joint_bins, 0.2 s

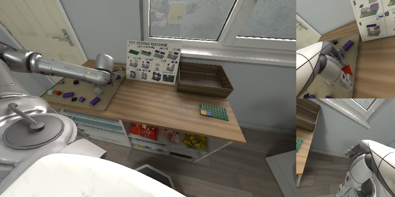R joints 36 124 -37 118 -84 48 -140, 463 -470 248, 0 0 -100, 97 -26 0, 104, tips 9 -10 133, 25 112 135, 7 113 135, -11 113 131. L joints 64 96 -85 135 44 -77 114, 521 461 92, 0 0 -100, -69 -73 0, 13, tips 16 -30 123, 18 -70 124, 7 -49 68, -11 -47 61. Torso joints 636. Base. Head 24 48. Camera 125 32 533, 61 27 -74, 41 -91 0

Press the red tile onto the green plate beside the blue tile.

128 128 128 128 128 128 128 255 128 128 128 128 128 128 128 128 128 128 128 128 130 108 132 135 125 111 134 0 129 128 128 128 128 128 128 128 128 128 128 127 128 128 128 128 128 128
